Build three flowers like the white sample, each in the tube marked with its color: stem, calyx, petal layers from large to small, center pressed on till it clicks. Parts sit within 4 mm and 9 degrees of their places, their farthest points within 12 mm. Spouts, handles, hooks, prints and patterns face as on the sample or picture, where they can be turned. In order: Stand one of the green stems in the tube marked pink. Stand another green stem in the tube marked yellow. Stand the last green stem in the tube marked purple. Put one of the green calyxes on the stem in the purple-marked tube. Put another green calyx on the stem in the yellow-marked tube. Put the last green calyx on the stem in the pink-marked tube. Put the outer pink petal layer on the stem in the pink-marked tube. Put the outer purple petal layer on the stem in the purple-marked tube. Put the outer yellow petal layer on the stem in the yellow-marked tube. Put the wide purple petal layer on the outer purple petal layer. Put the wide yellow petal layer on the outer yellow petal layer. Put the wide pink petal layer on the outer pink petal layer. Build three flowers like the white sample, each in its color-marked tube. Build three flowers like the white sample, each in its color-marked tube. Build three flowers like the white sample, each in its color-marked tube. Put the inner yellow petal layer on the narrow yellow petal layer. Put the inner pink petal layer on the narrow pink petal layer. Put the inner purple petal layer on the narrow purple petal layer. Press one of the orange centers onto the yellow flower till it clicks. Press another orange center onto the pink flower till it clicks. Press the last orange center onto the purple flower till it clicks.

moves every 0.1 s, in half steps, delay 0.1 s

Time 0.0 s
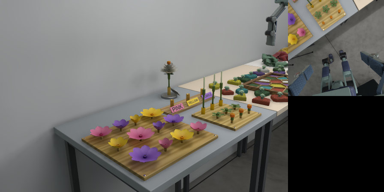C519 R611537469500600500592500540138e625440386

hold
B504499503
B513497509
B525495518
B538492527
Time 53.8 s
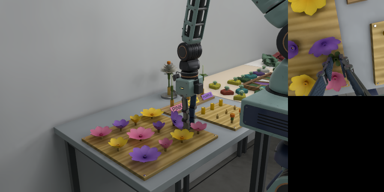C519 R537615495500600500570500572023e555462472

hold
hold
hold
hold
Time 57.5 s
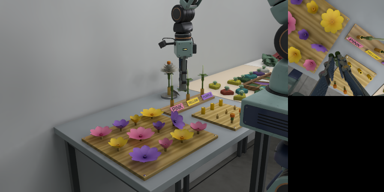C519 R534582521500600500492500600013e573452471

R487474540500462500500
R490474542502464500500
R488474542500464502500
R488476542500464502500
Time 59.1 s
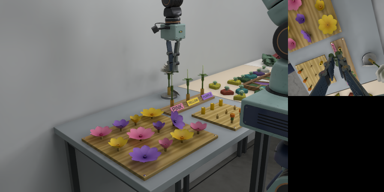C519 R527570545500600499441501581013e573459483

R496508519
R497510510500498502500
R500516502
R500518500
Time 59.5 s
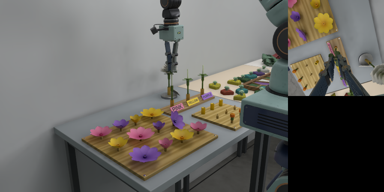C519 R526572550500600500439500580013e572461486

R500518500
R500524500
R500530500
R500534500
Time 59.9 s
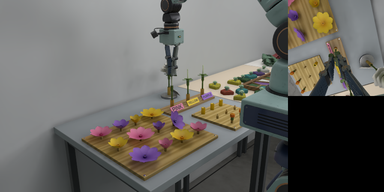C519 R526577550500600500439500580013e571464488

R502534500
R500532502
R500530502
R500524500
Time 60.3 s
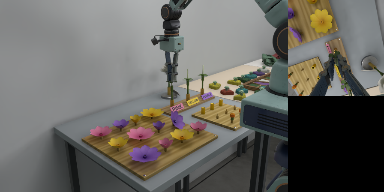C519 R526583550500600500439500580013e570466490

R502516500
hold
R500504500
hold
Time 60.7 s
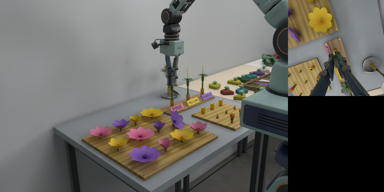C519 R526587550499600500439499580013e569467492

hold
R500504500500500498510
R500504500500500498509
R500504500500500500500
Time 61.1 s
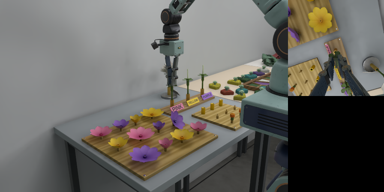C519 R526587550500600500439500580017e569467492

hold
R500500500
R500494500
R500480500
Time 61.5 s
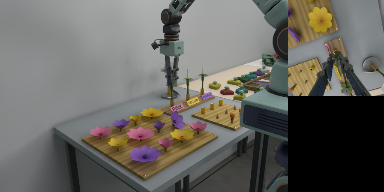C519 R526587550500600500439500580022e569467491

R500462500
R500440498500502500500
R498418498
R495404493500508500500
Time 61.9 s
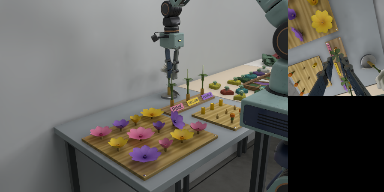C519 R526574550500600500440500580022e572462487

R492400483500514500500
R481426462500518500500
R469472436500520500500
R463520420498522498500
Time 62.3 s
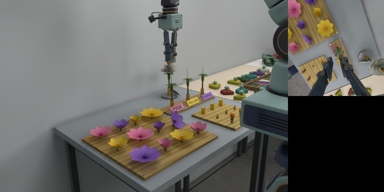C519 R523559544499600501449499586022e574457480

R463552422498522498500
R466568430500520500500
R468572432500520500500
R468572432500520500500e464510485
